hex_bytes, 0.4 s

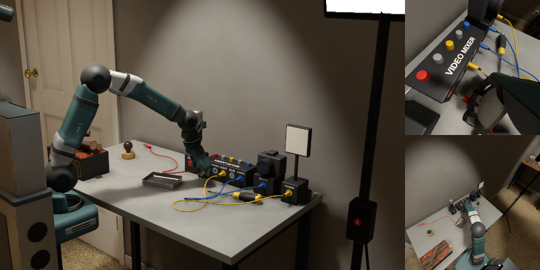R -13 636 1629, -20 81 55, 59 55 -59, 2, tips 18 34 106, 19 57 108, 7 45 62. Camera 669, 0 28 96, 100 -1 0

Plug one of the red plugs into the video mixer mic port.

85580181A8067F77F5FFF80A84D7D980E7BA7C780080080E
